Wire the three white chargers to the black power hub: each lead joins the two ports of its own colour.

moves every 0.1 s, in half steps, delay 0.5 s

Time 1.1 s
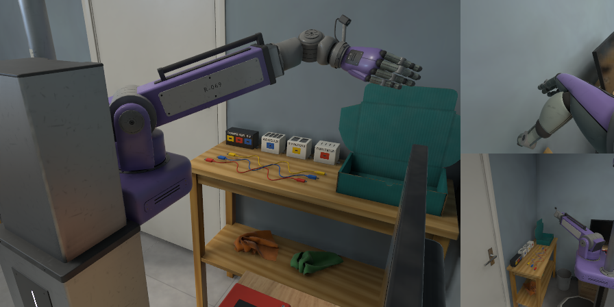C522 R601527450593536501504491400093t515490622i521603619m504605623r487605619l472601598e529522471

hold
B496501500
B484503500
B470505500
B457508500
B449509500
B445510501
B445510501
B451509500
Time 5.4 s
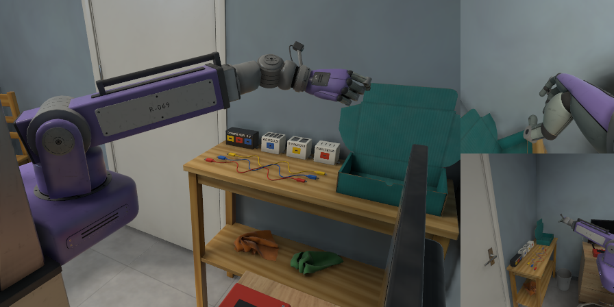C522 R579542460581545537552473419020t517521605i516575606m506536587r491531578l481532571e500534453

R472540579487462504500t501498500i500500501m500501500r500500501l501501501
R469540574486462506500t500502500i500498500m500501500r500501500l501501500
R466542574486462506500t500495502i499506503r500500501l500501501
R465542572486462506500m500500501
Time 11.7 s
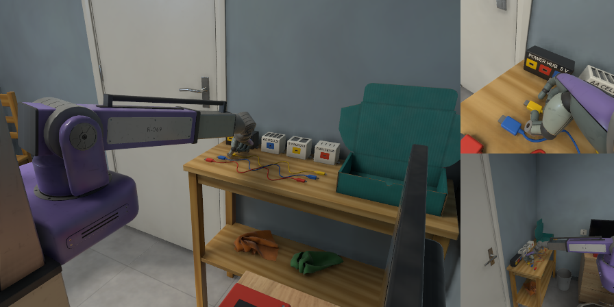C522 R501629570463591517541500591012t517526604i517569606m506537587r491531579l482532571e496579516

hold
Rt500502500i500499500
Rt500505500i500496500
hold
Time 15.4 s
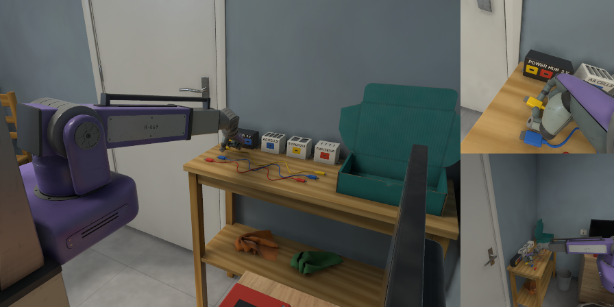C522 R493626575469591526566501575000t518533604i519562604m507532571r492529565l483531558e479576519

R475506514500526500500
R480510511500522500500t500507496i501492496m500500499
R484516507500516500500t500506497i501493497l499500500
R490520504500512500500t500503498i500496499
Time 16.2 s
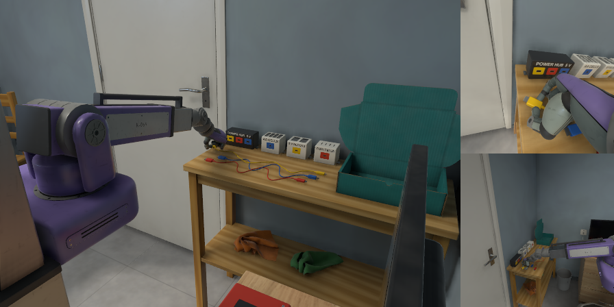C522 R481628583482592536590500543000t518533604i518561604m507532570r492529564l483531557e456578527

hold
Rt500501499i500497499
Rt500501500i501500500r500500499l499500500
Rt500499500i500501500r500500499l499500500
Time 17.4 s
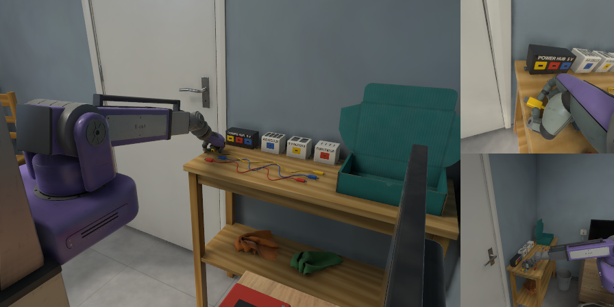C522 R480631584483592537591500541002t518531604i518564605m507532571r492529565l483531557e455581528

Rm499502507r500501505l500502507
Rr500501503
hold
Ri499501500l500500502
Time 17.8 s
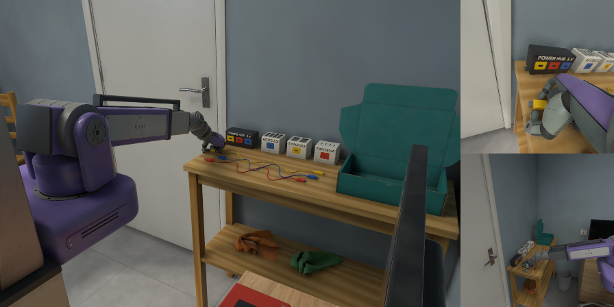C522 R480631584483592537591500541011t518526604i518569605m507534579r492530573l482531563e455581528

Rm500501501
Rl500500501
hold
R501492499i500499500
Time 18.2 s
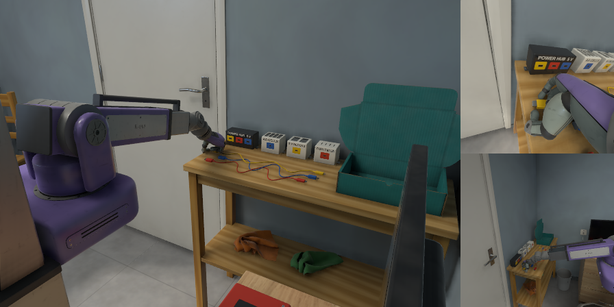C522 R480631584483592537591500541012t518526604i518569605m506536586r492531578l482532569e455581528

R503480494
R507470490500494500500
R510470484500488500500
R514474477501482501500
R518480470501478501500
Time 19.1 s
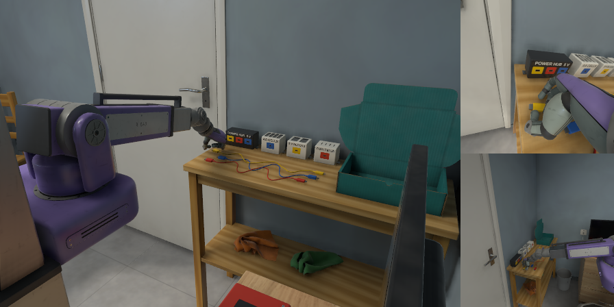C522 R481626581481592535588501547012t518526604i517569605m506536587r492532578l482532570e458576524

R537490446501462499500
R535492448501462499500
R531492452500466500500
R527492459500472500500
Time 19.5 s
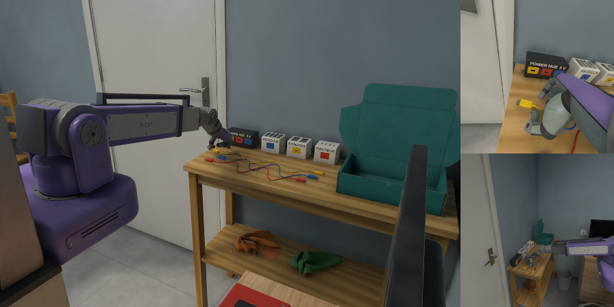C522 R487623572473591531576501565012t518526604i517569605m506536587r492532578l482532570e469574515

R517496472500482500500
R508498486
hold
hold
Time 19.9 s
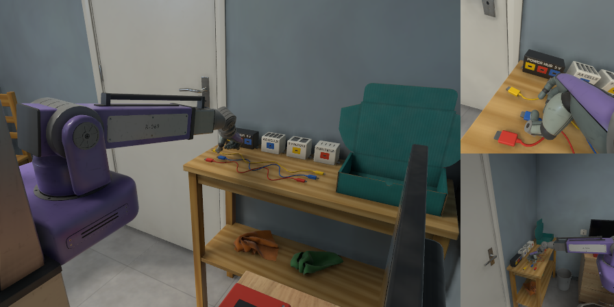C522 R494622561466591523557500582012t518526604i517569605m506536587r492532578l482532570e482573506

hold
hold
hold
hold
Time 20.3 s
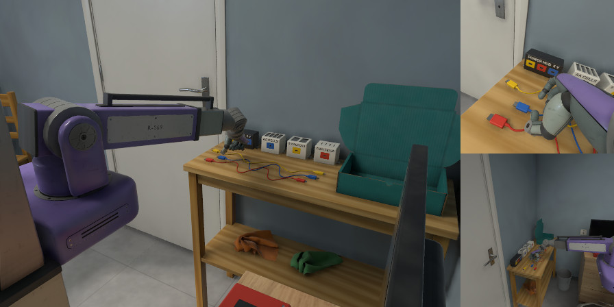C522 R496621558465591521550500586012t518526604i517569605m506536587r492532578l482532570e486572503

hold
R490510504
R482522510
R479526513
R482524513
R486524508
R490524504
R494520503
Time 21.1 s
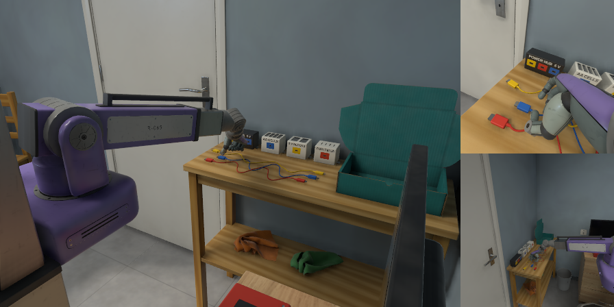C522 R494624559465591521550500586012t518526604i517569605m506536587r492532578l482532570e485574504

R499518501
R499510499
hold
hold
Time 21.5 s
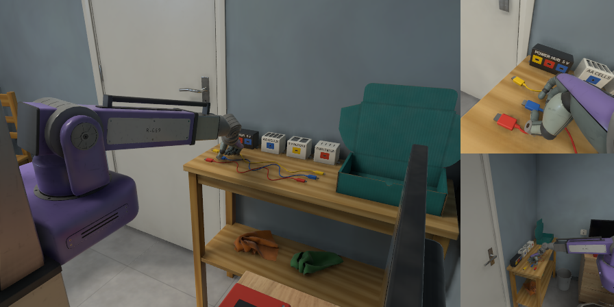C522 R491629561465591521550500586012t518526604i517569605m506536587r492532578l482532570e482579506

Rt499501500
hold
Rt500503500i500497500
Rt500505500i501496500
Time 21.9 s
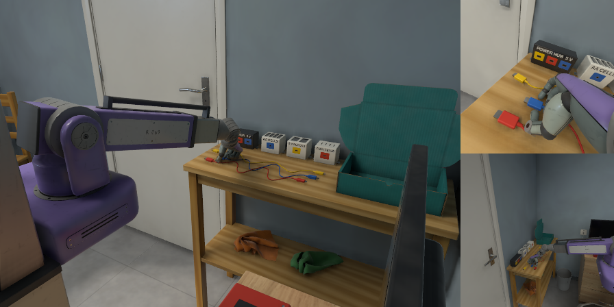C522 R491631561465591521550500586012t518526604i517569605m506536587r492532578l482532570e482581506

Ri501496500
Ri501496500
Ri500495500
Rt499503500i500495499
Rt499503500i500495499
R501500499t499502500i500499500
Rt500504498i501496498m500499499r500499499l500500499
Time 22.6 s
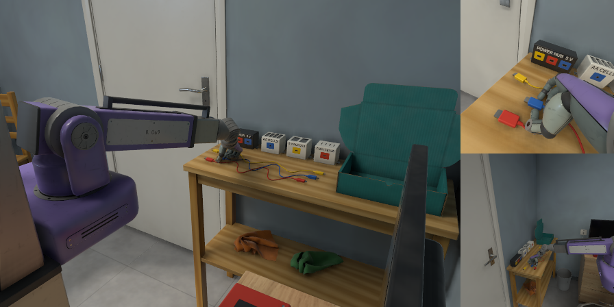C522 R491631561465591521550500586007t518529604i518565605m506536587r492532578l482532570e482581506

Rt500508496i501492495m500498496r500499496l501499497
Rt500510495i502489493l502499496
Rt500510495i502489494m500498496r500499496l502500496
R500500500m501498496r500499496l502500496
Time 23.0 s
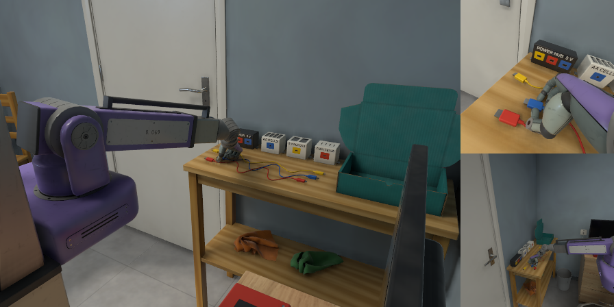C522 R491631561465591520550500586003t518531605i518561605m506536587r492532578l482532570e482581506

Rm501498496r500499496l501499496
Rm500499496r500499496l501499496
Rm500499496r500499496l501499496
Rt500510494m500499496r500499496
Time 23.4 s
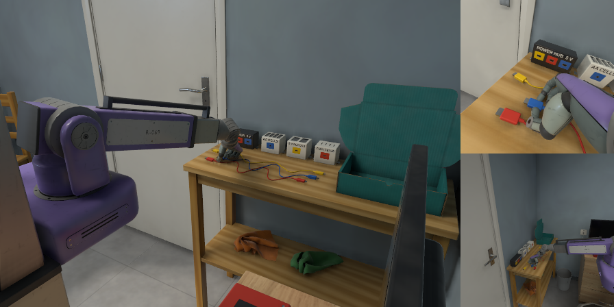C522 R491632561465591520550500586000t518532604i519560604m506535583r492531575l483531567e482581506

Rm500499496r500499496l500500498
Rm500499496r500499496l500501498
hold
Rm500500497r500500497l500501499
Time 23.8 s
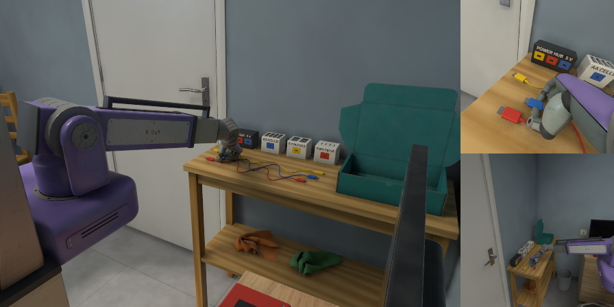C522 R491631561465591521550500586000t518533605i519560604m507533579r492529571l484530562e482581506

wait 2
R500490500500502500500m500501498r500501497
R500480500500506500500
R500474497500518500500t500508495i502490495
R500474497501530501500t500505497i501493497l501500500
R501478499501532501500t500504497i501494497
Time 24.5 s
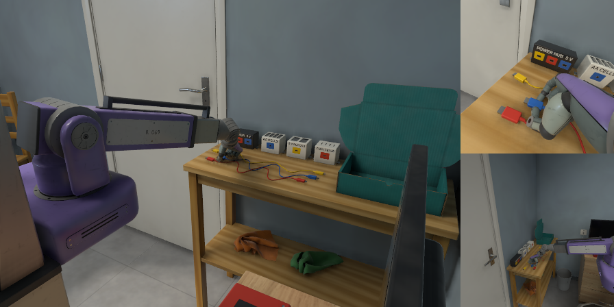C522 R491631561465591521550500586000t518533605i519560604m507532572r492528565l483531557e482581506

R504482501499532501500m500500501l501500501
R510488507499534501500r499500499
R513492510499536501500t500505497
R516494513500538503500t500504497
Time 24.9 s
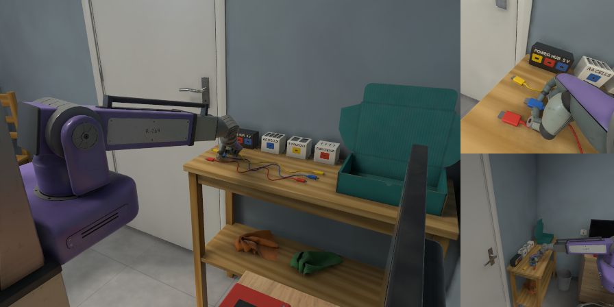C522 R491628561466591523558500582000t518533605i519560604m507533570r492529564l483531557e478577506

R516496513501540501500t500505497i502492496l500500501
R518496513500540500500t500506496i502491495
R517498514499540501500t500505497i501492496m500500499
R518498513500540503500t500506496i501491495
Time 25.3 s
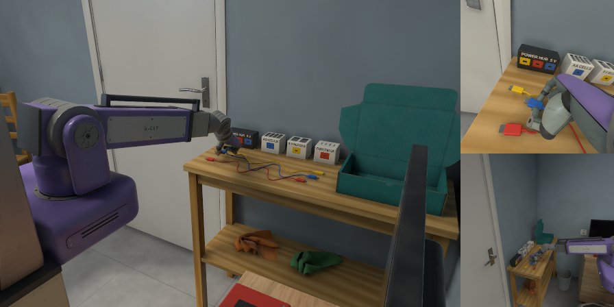C522 R492625563472591531576502565000t518533605i518561605m507533571r492529564l483531556e473575507

R516498513500540503500t500507496
R517498511499540501500t500506496
R517498514499540501500t500505497i501492496l501500500
R517498514501540501500t500506496
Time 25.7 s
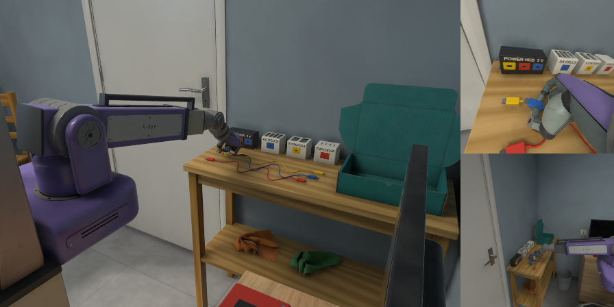C522 R496624566480591537591503541000t518533605i519561605m507533571r492529564l483531557e469574513

R516498513501540501500t500505497
R516498513499538501500t500504498i501493497l501500501
R517498514499538501500m500500501
R517498514499540501500t500504497
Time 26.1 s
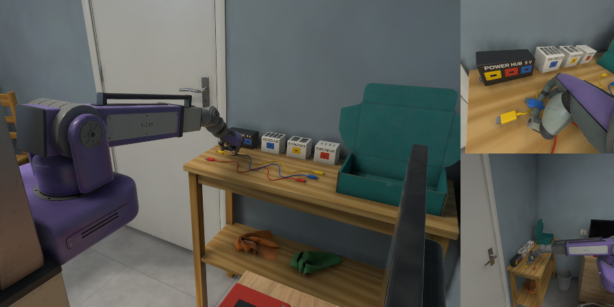C522 R500624569490591541599505514000t518533605i518561605m507533570r492529564l483531557e466574521

R518498513500540503500t500505497
R517498514500540503500
R516498513499536501500t500506496i502492495
R513498510499528501500t500504497i501493496
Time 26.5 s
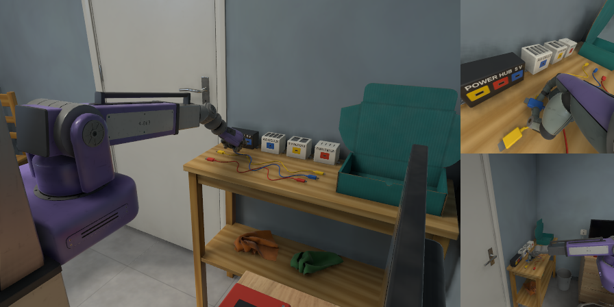C522 R504624572501591542599506486000t518533605i518561605m507533570r492529564l483531556e465574531

R510498507500520500500
R506498503500512500500l501500502
R503498500
hold
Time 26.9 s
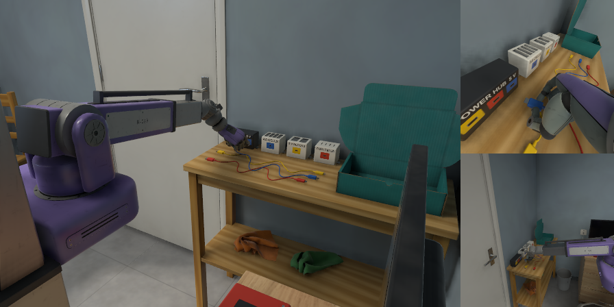C522 R508624575511591540591507458000t518533605i518561605m507533571r492529564l483531556e466574542

hold
hold
hold
hold
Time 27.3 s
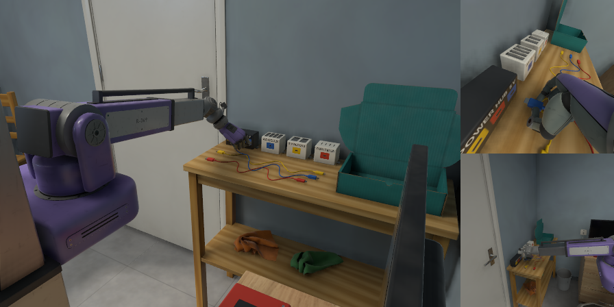C522 R510624577516591538584508447000t518533605i518561605m507533571r492529564l483531557e467574547

R507498504
R516496513
R518496516500500503500
R516498516
R511498514
R508498511
R507498507
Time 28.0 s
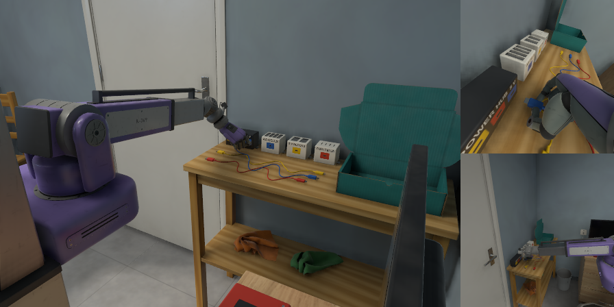C522 R511624578516591538584508447000t518533605i518561605m507533571r492529564l483531557e468574548

R506498506
hold
R503496503
R503496503
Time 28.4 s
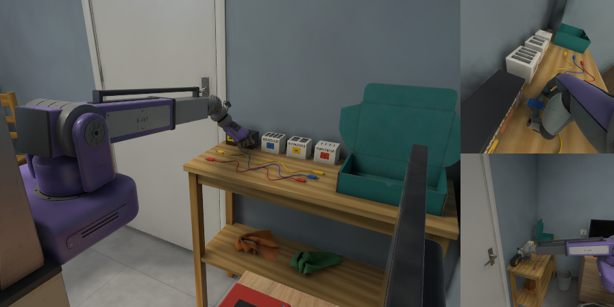C522 R514624582515591538584508447000t518533605i518561605m507533571r492529564l483531557e471573552

hold
R501498501
Rt501506497i502492496l501500501
Rt501507496i502491495
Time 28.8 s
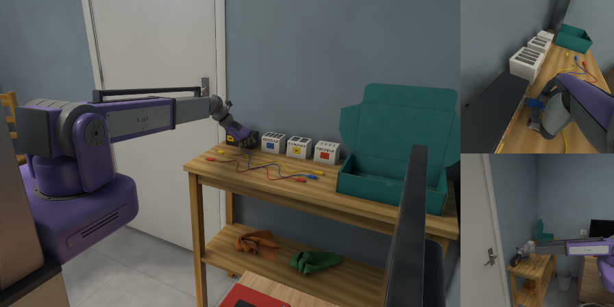C522 R515624583515591538584508447000t518533605i518561605m507533571r492529564l483531557e472573553

Rt501508496i502490495l501500500
Rt501509495i502489494m500500499
R501500501500502500500t501515491i503484489m500500501l501500502
R503500503501502501500t503522486i505478483
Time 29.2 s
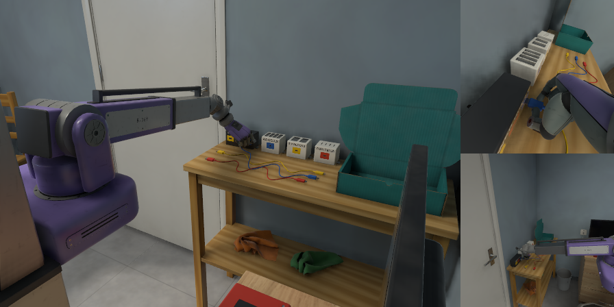C522 R515624583515591538584508447000t518533605i518561605m507533571r492529564l483531557e472573554

R503500506501502501500t503523485i504478482l501500501
R503500506501504501500i505478484m500500499
R503500506501504501500
R503500506503504503500
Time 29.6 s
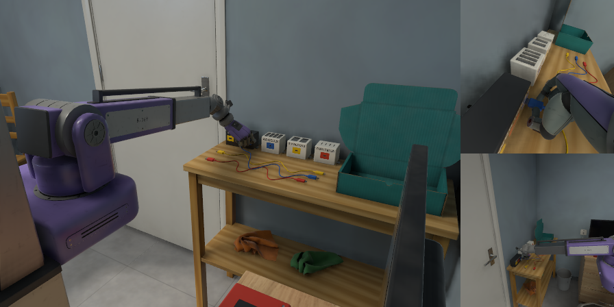C522 R515624583515591538584508446000t517533605i519560604m507533570r492529564l483531557e472573554

hold
R506500506
R507500507
R506500508
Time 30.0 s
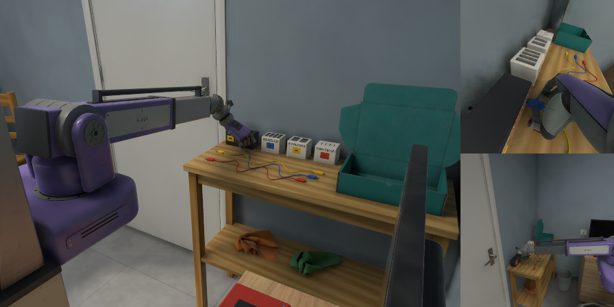C522 R515624584515591539583510445000t517533605i519560604m507533570r492529565l483531557e472573555

hold
R506502508
hold
R506502508t506523484
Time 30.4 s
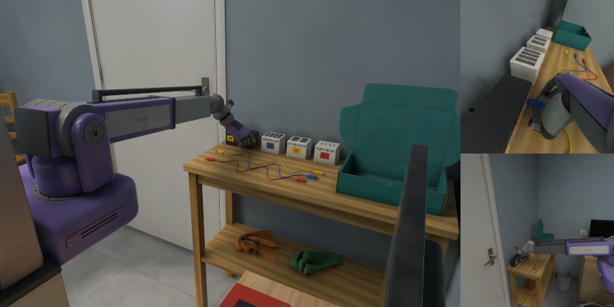C522 R515624585515591539582511444000t516533605i519560604m507533570r492529565l483531557e473573555

R506502508
hold
hold
hold
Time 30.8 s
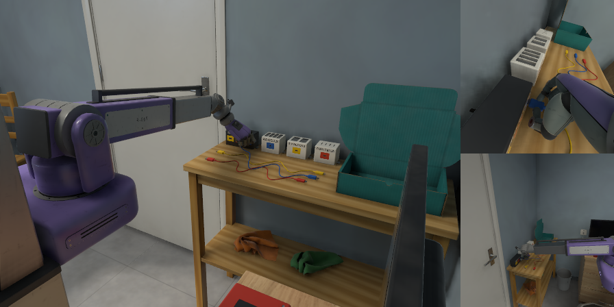C522 R515624585515591540582511444000t515534605i519560604m507533570r492529565l483531557e473573555

hold
R507502510
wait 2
R504500504
hold
R504500504499500501500
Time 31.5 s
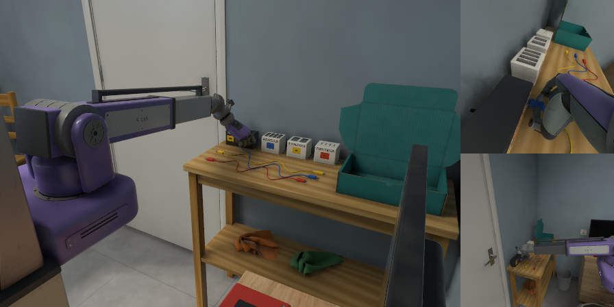C522 R516624585515591540582511444000t516534605i519560604m507533570r492529565l483531557e473573556

hold
R501500499500500500500t505519489i504483489
Rt502507497i501494497r500500499l501500500
R501500501t499500500i500501500r500499500l499500500
R501500501499500501500t499499500r499500500l500500501
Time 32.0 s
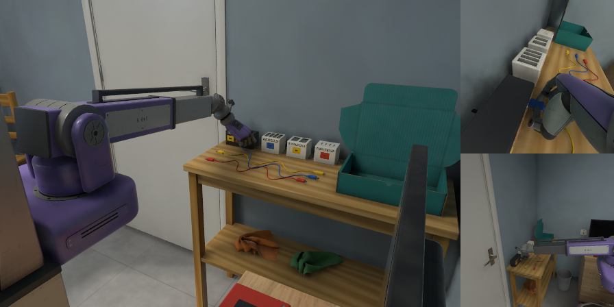C522 R516624586514591539582511444000t516534605i519560604m507533570r492529565l483531557e474573556

R501500499r500501500l500500501
Rt500498500i500499500r500501500l501500500
R500498497t501496500i500502500
Rt500493499i499507501m500501505r500500503l501500504
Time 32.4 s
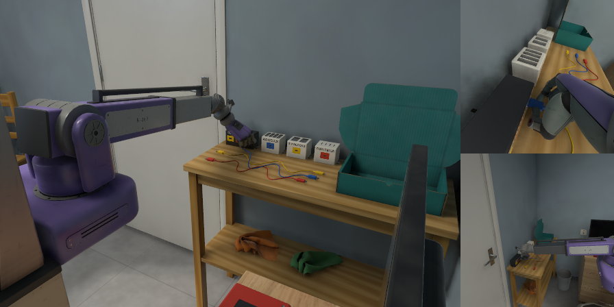C522 R516624585515591540582511444000t516533605i518561604m507533570r492529565l483531557e473573556

R499498496t501493499i499508501m500502509r500501505l500500504
R497498494t501498499i499505500r500501506l500501509
R497498492i500501500m499502508r499501506l500500505
R497498492m499502507r499502505l500500503
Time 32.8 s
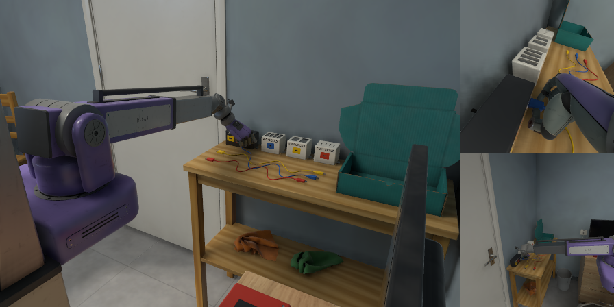C522 R516624585514591539582511444002t516531605i518563605m507533570r492529565l483531557e474573556

R499498493m499501506r500501503l500500505
R499498496m500501505r500501503
Rm500501502
Rm500501502r500500502l500501502
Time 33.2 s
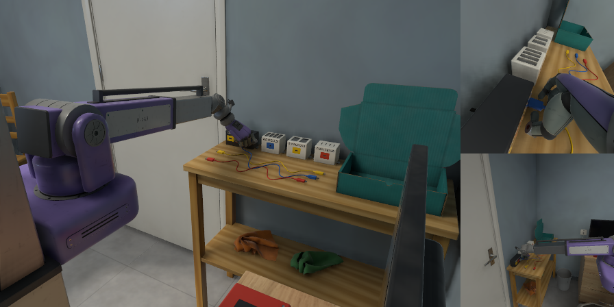C522 R515624585514591539582511444012t517526604i517570605m507534579r492530572l482531564e473573555

hold
hold
Rl500501502
hold
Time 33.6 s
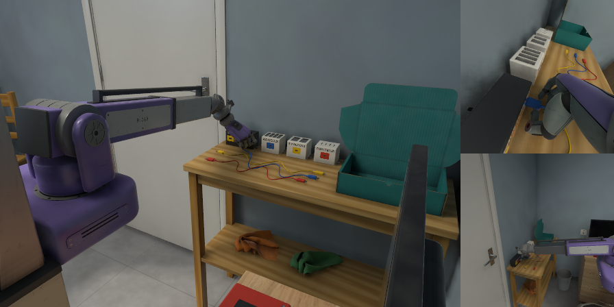C522 R515624584514591539582511444011t517526604i518569605m506536587r492531578l482531569e473573555

hold
R497484494500498500500
R493472490500494500500
R486470483501482499500
R483478477500472497500
R480486475500464497500
R479492473503462497500
R477496472503462497500
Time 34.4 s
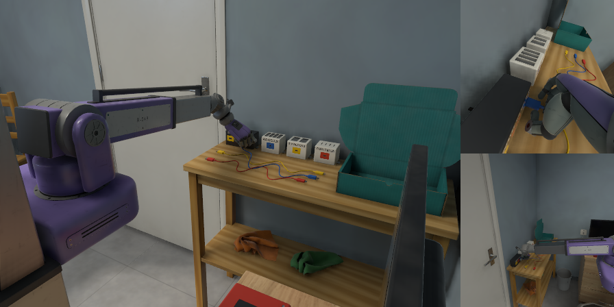C522 R514622583513591539583511445011t517526604i518569605m506536587r492531578l482532571e472571553

R477498472501462499500
R477498472500462497500
R477500472501462496500
R477500472503462497500
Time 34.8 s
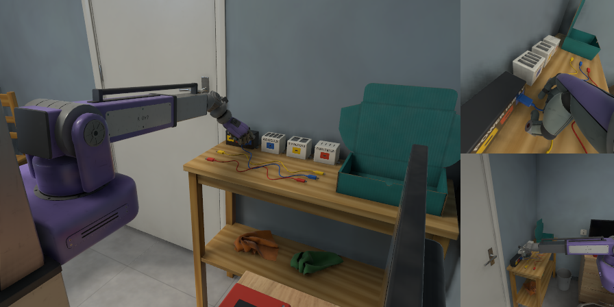C522 R510619579506591542594510466011t517526604i518569605m506536587r492531578l482532571e469569542

R479500473501462499500
R479500473501462499500
R479502473501460499500
R479502473500462497500
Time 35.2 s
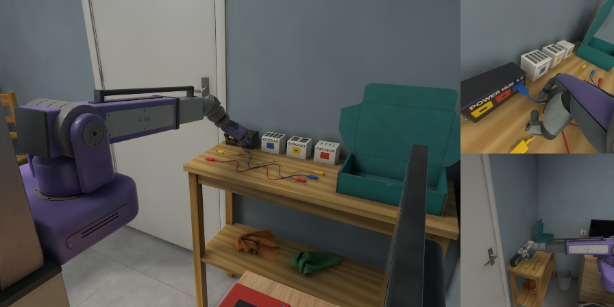C522 R505619574496591542600507494011t517526604i518569605m506536587r492531578l482532571e467569529

R477500475500462497500
R477500475501462499500
R479500473501460499500
R479500473501460496500
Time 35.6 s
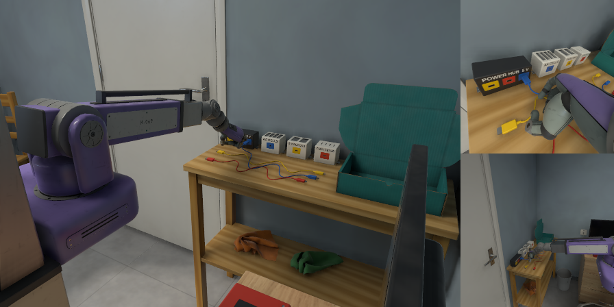C522 R500619568486590541597506522011t517526604i518569605m506536587r492531578l482532571e468570517

R479500473501460496500
R476502473501460499500
R477502475501462499500
R477502475500462497500
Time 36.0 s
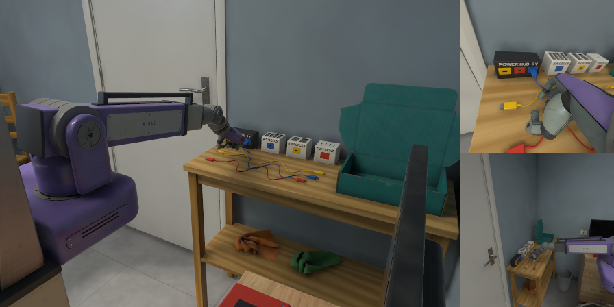C522 R495620563477590536588504548011t517526604i518569605m506536587r492531578l482532571e470570508

R479500473500462497500
R479500476501464499500
R482500479501470499500
R489500486500482500500
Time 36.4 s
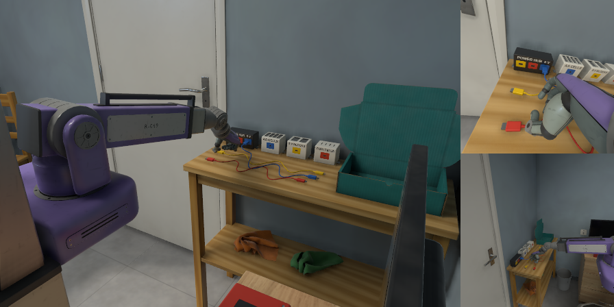C522 R489620558470591529571501570011t517526604i518569605m506536587r492531578l482532571e473571501

hold
hold
hold
hold
